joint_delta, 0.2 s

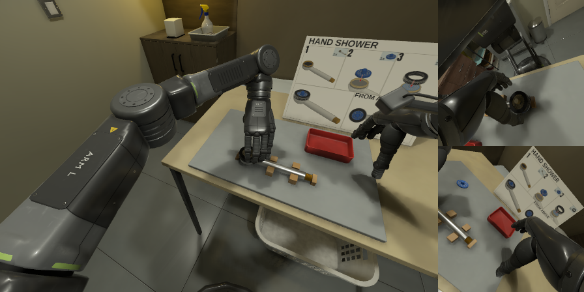R joints 100 58 -65 122 70 -93 58, 491 -232 140, 0 0 -100, 100 0 0, 96, tips 15 -12 123, 21 106 124, 4 106 125, -13 107 122, -28 104 102. L joints 106 3 -91 47 126 -115 -120, 518 28 76, -1 0 -100, 99 15 -1, 79, tips 15 1 125, 21 -93 125, 4 -94 125, -12 -94 122, -28 -96 107. Torso joints 169. Base. Camera 172 19 429, 67 20 -71, 23 -97 -5

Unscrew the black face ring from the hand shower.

Rt500500500i500500500r500500500 L481498497496484512488492t500496499i500505500m500504500r500504500l501504502 B500500500
